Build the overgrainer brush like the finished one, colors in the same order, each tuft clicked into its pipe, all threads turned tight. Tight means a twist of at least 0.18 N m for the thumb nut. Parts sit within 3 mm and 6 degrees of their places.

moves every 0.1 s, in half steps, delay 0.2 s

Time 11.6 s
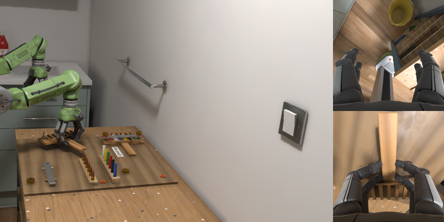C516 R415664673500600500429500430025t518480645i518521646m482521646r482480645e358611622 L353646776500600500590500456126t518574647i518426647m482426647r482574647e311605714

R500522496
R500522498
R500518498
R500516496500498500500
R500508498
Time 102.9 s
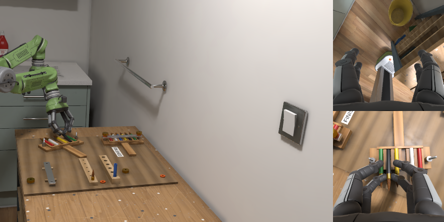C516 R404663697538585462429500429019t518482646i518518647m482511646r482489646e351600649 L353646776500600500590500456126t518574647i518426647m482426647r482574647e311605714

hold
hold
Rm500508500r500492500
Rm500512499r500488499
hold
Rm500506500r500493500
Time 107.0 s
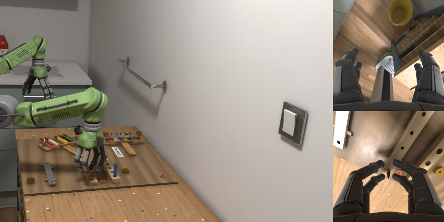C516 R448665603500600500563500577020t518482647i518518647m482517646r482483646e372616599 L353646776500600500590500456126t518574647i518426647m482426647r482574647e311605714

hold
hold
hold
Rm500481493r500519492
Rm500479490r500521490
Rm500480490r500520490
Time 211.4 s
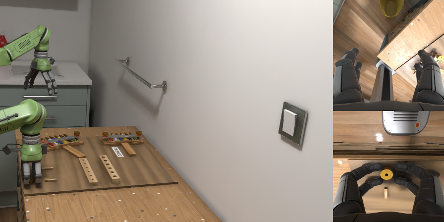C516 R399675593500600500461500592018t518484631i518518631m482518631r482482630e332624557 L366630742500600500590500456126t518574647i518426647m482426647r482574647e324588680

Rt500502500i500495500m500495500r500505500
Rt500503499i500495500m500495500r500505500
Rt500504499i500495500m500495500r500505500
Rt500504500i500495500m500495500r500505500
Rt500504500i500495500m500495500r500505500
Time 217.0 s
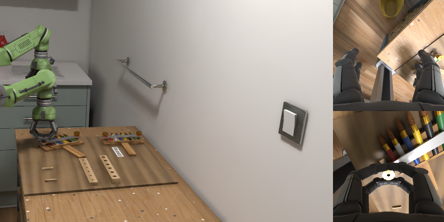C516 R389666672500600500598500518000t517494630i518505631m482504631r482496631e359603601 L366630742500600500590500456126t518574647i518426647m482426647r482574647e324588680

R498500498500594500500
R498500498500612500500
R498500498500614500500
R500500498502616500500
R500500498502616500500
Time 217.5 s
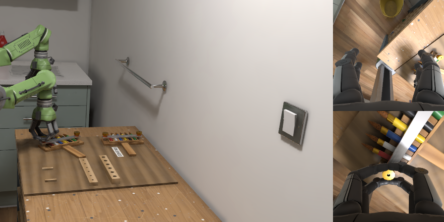C516 R389666672500600500587500450000t517494630i518505631m482504631r482496631e359605601 L366630742500600500590500456126t518574647i518426647m482426647r482574647e324588680

R500500498500616500500
R500500498500616500500
R498500498500616500500
R500500498500616500500
R500500496500616500500
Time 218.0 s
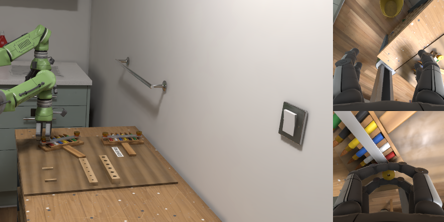C516 R389666672500600500495500400000t517494630i518505631m482504631r482496631e359609601 L366630742500600500590500456126t518574647i518426647m482426647r482574647e324588680

R498500498500616500500
R498500498500618500500
R500500498500616500500
R500500498500616500500
R500500496500616500500
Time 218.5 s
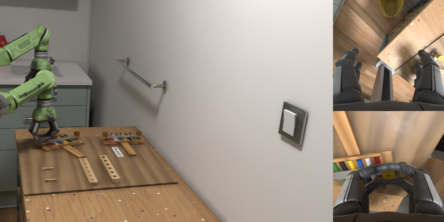C516 R389666672500600500408500460000t517494630i518505631m482504631r482496631e359612601 L366630742500600500590500456126t518574647i518426647m482426647r482574647e324588680

R500500498500616500500
R500500498500616500500
R500500498500616500500
R500500498500616500500
R500500498502616500500
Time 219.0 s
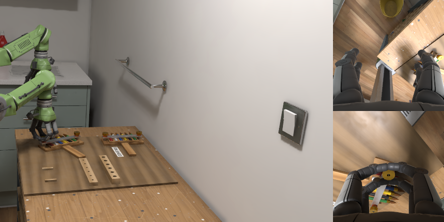C516 R389666672500600500423500564000t517494630i518505631m482504631r482496631e359614602 L366630742500600500590500456126t518574647i518426647m482426647r482574647e324588680

R500500498502616500500
R500500498500616500500
R500500496500616500500
R500500496500616500500
R500500498500608500500
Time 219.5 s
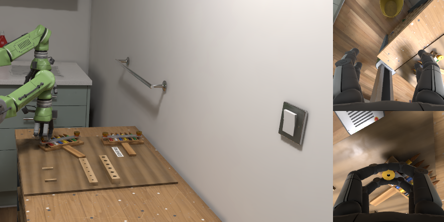C516 R389666672500600500523500597000t517494630i518505631m482504631r482496631e359616602 L366630742500600500590500456126t518574647i518426647m482426647r482574647e324588680

R500500498502566500500
R500500496502522500500
hold
hold
hold
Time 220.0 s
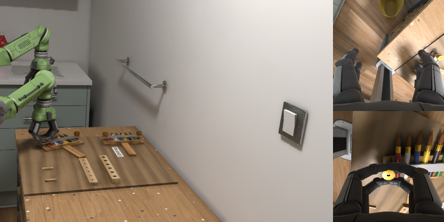C516 R389666672500600500576500565000t517494630i518505631m482504631r482496631e359617602 L366630742500600500590500456126t518574647i518426647m482426647r482574647e324588680

R500500498t501517485i500475477m500476477r500524477
Rt501503495i500493492m500494492r500506492
R500500498500490500500t501492500i500508499m500509499r500491499
R500500498500450500500t501491500i500510500m500511500r500489500
R500498498500406500500t500490502i500512502m500510502
R498498498500388500500t500496501r500494502
R498498498500384500500i500503501
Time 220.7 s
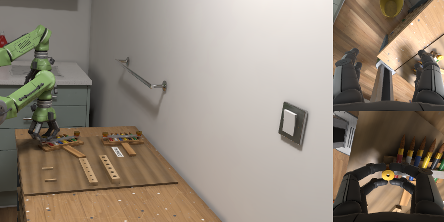C516 R389667672500600500547500588011t519486630i518513630m482513630r482487630e359617602 L366630742500600500590500456126t518574647i518426647m482426647r482574647e324588680

R498498496500384500500t500501500
R498498498500386500500i500499500
R500500498500384500500
R500498498500384500500
R498500496500384500500
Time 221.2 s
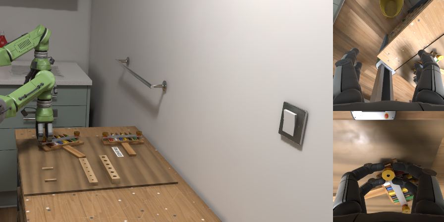C516 R389667672500600500442500582014t518485630i518516631m482515631r482485631e359615601 L366630742500600500590500456126t518574647i518426647m482426647r482574647e324588680

R498500496500384500500
R500498498500384500500
R500498498500384500500
R500498498500384500500
R500498498500386500500
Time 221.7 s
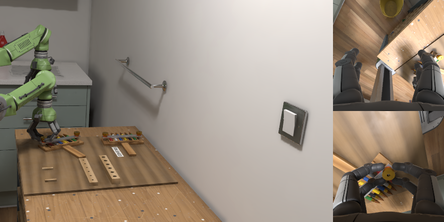C516 R389667672500600500401500485014t518485630i518515631m482515631r482485631e359613601 L366630742500600500590500456126t518574647i518426647m482426647r482574647e324588680

R498498498500386500500
R498498496502384500500
R498498496502384500500
R500498498500384500500
R500500498500384500500
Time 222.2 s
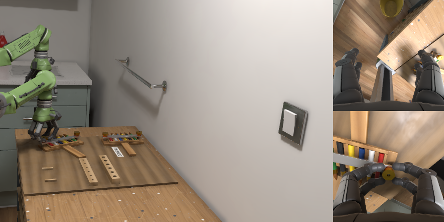C516 R389667672500600500469500405014t518485630i518515631m482515631r482485631e359611601 L366630742500600500590500456126t518574647i518426647m482426647r482574647e324588680

R500500498500384500500
R500498498502386500500
R498498498502392500500
R498500496500434500500
R498498496500478500500
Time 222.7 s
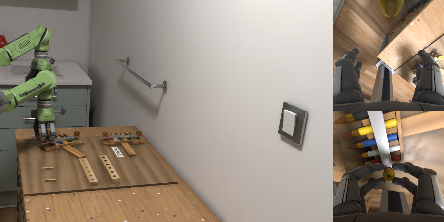C516 R389667672500600500569500428014t518485630i518515631m482515631r482485631e359608601 L366630742500600500590500456126t518574647i518426647m482426647r482574647e324588680

hold
R500498498
Rt500503500i500497500m500497500r500503500
Rt500505500i500495500m500495500r500505500
Ri500495500m500495500r500505500
Rt500504500i500495500m500495500r500505500
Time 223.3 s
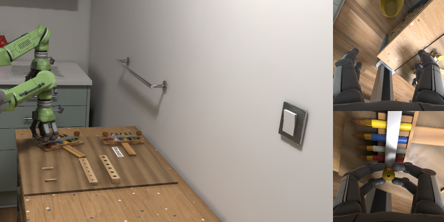C516 R389667672500600500576500435009t518488630i518513631m482513631r482487631e359607601 L366630742500600500590500456126t518574647i518426647m482426647r482574647e324588680

R500498498500502500500t500503500i500495500m500495500r500505500
Rt500503500i500495500m500495500r500505500
R500498498500510500500t500504500i500495500m500495500r500505500
R498498498500550500500t500504500
R498498498500592500500t500508494i500486490m500485490r500515490e500494500 Le500502502
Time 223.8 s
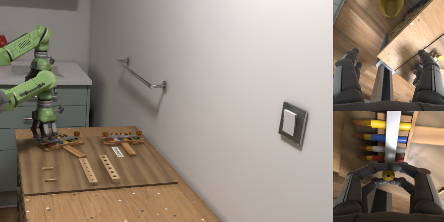C516 R389667672500600500573500432000t518493631i518507631m482507632r482493632e359607601 L366630742500600500590500456126t518574647i518426647m482426647r482574647e324588680

R500500498500612500500t500517486i500473478m500473477r500527477
R500500498500616498500t500523479i500467466m500466465r500533466
R500498498500616498500m500468467
R498498496500616500500t500520483i500472473m500470472r500529472
R500498496500616500500t500514489i500479482m500477482r500522482
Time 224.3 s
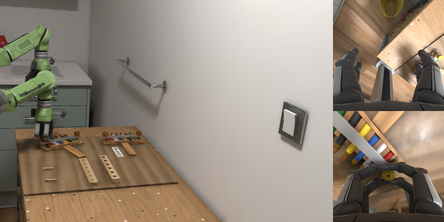C516 R389667672500600500482500402000t518496630i518503630m482505631r482496630e359609601 L366630742500600500590500456126t518574647i518426647m482426647r482574647e324588680

R500498498500614500500t500512491i500482485m500480485r500519485
R498498498500614500500t500511492i500483487m500481487r500518487
R498498498500616500500t500512491i500482486m500481485r500519485
R500500498500616500500i500483486m500481486r500518486
R500500498500616498500t500511492i500484488m500483487r500517487
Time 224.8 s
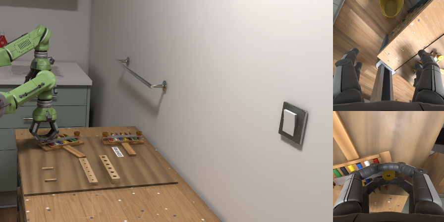C516 R389667672500600500404500471000t518496630i518503631m482504631r482496631e359611601 L366630742500600500590500456126t518574647i518426647m482426647r482574647e324588680

R500498498500616498500
R500500498500616500500
R500500496500616500500i500485489m500483488r500516488
R500498496500616500500
R498500498502616500500t500510493m500484488
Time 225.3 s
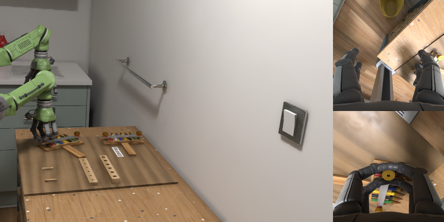C516 R389667672500600500431501572000t518496630i518503631m482504631r482496631e359614602 L366630742500600500590500456126t518574647i518426647m482426647r482574647e324588680

R498500498502616500500i500486489r500515489
R500498498500616500500i500485489r500516488
R500500498500616500500
R500500498500616500500i500486489r500515489
R500500498500606500500
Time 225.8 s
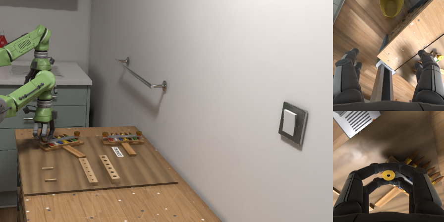C516 R389667672500600500534500594000t518496631i518503631m482504631r482496631e359616602 L366630742500600500590500456126t518574647i518426647m482426647r482574647e324588680

R500500496500566500500
R500498498502524500500i500485488r500516488
Rt500509493i500486490m500485489r500515489
Rt500508494i500488491m500487491r500513491
R498500496500498500500t500507495i500490492m500488492r500511492
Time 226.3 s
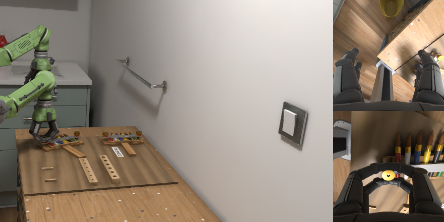C516 R389667672500600500577500564000t518496631i518503631m482504631r482496631e359616602 L366630742500600500590500456126t518574647i518426647m482426647r482574647e324588680

Rt500503497i500495495m500493495r500506495
Rt500495499i500504498m500503498r500496498
R500498496500498500500t500490501i500511500m500510500r500490500
R498498498500490500500t500490501i500512501r500489500
R498498498500450500500t500493501i500510502m500509501r500491501
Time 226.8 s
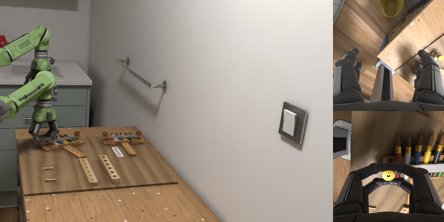C516 R389667672500600500576500566000t518491630i518506629m482507630r482493629e359616602 L366630742500600500590500456126t518574647i518426647m482426647r482574647e324588680

R500498498500406500500i500505501m500504500
R500498498500388500500t500499500i500501500r500499500
R500498496500386500500
R500498498500384500500
R500498498500384500500
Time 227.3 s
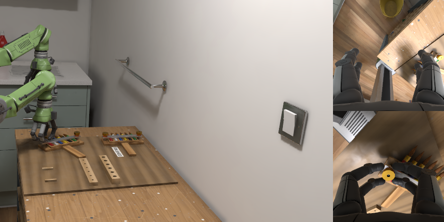C516 R389667672500600500505500600014t518485631i518515631m482515631r482485630e359615601 L366630742500600500590500456126t518574647i518426647m482426647r482574647e324588680

R498500496500384500500
R498500496500384500500
R498498498500384500500
R500498498500384500500
R500498498500384500500
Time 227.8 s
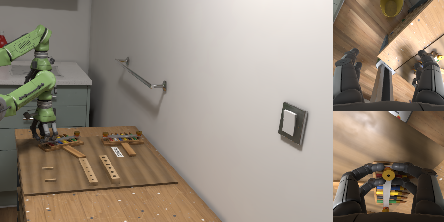C516 R389667672500600500413500549014t518485631i518515631m482515631r482485630e359614601 L366630742500600500590500456126t518574647i518426647m482426647r482574647e324588680

R500498498500384500500
R498498498500386500500
R498498498500384500500
R498498498500384500500
R500498496500384500500
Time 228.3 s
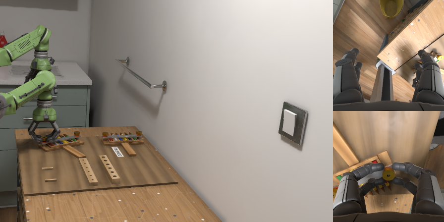C516 R389667672500600500417500444014t518485631i518515631m482515631r482485630e359611601 L366630742500600500590500456126t518574647i518426647m482426647r482574647e324588680

R500500496500384500500
R500500498502386500500
R498498498502386500500
R498498496500384500500
R500498498500384500500
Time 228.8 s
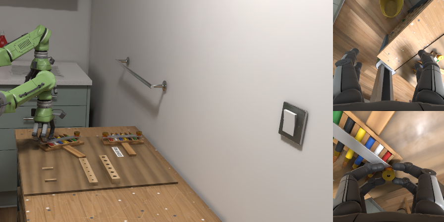C516 R389667672500600500512500401014t518485631i518515631m482515631r482485630e359609601 L366630742500600500590500456126t518574647i518426647m482426647r482574647e324588680

R500498498500392500500
R500498496500434500500
R500498498500476500500
hold
hold
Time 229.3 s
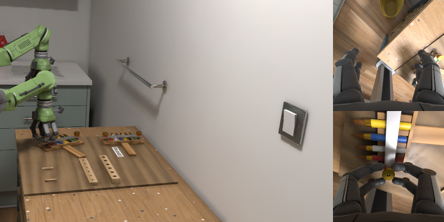C516 R389667672500600500577500436014t518485631i518515631m482515631r482485630e359607601 L366630742500600500590500456126t518574647i518426647m482426647r482574647e324588680

R498498496500502500500t500504500i500497500m500497500r500503500
R498498496502504500500t500506500i500495500m500495500r500505500
Ri500495500m500495500
R500500498500502500500t500504500i500495500m500495500r500505500
Rt500504500i500495500m500495500r500505500
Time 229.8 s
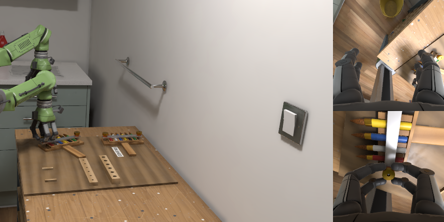C516 R389667672500600500575500434005t518490631i518511631m482511631r482489630e359607600 L366630742500600500590500456126t518574647i518426647m482426647r482574647e324588680

R500498498500510500500i500495500m500495500r500505500
R500498498500550500500t500504500i500495500m500495500r500505500
R500498496500592500500t500504496i500492495m500492495r500507495
R498498496500612500500t500513490i500480485m500480485r500519486
R498500498500616500500t500521482i500471473m500470473r500529474
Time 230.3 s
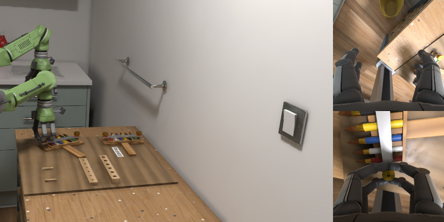C516 R389667672500600500546500411000t518493631i518506631m482507631r482494631e359608601 L366630742500600500590500456126t518574647i518426647m482426647r482574647e324588680

R500498500500616500500t500523480i500469469m500468469r500531470
R500496498500616500500
R500498496500616500500t500521481i500469470r500531470
R498498498500616500500t500518485i500473476m500472476r500527476
R498498498500614500500t500516487i500476479m500474479r500525480
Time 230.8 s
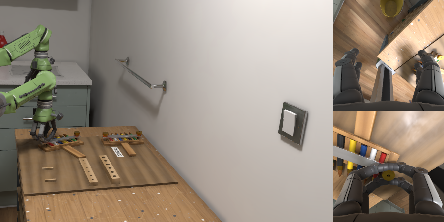C516 R389667672500600500441500419000t518496630i518503630m482505630r482496630e359611601 L366630742500600500590500456126t518574647i518426647m482426647r482574647e324588680

R498498498500616500500t500513490i500481485m500479485r500520485
R500498498500616500500t500512492i500483487m500482487r500518487
R500498498500616500500t500511492i500485488m500483488r500516488
R500500496500616500500t500510493i500486489m500484489r500515489
R500500498500616500500t500509494i500487491m500486491r500513491
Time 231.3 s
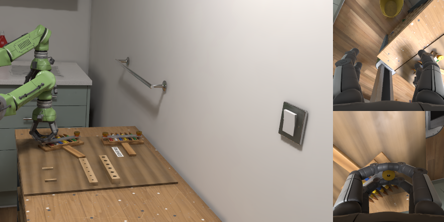C516 R389667672500600500404500526000t518496631i518503631m482505631r482496631e359613601 L366630742500600500590500456126t518574647i518426647m482426647r482574647e324588680

R500500498500614500500t500509493i500487490m500485490r500514490
R500500496500616500500
R500500496500616500500
R500500498500616500500t500510493
R500500498500616500500m500485489
